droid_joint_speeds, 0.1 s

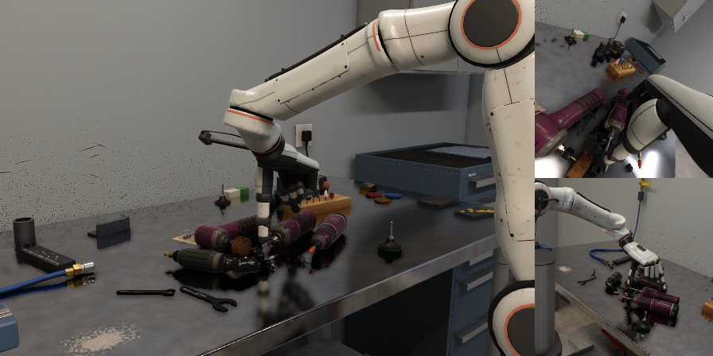R joints 62 8 105 -72 78 77, 166 -552 63, -11 -10 -99, -76 -63 15, 97, tips 21 -16 175, 22 144 178, 9 62 105, -14 57 94, -30 56 84. Torso joints 387. Camera 586 364 347, -38 -90 -19, -92 39 1

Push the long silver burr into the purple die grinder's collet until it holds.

[-0.03, -0.04, 0.03, 0.15, -0.02, -0.01, 0.29, 0.000, 0.000, 0.000, 0.000, 0.000, 0.000, 0.000, 0.000, 0.000, 0.000, 0.000, 0.000, 0.000, 0.000, 0.000, 0.000]
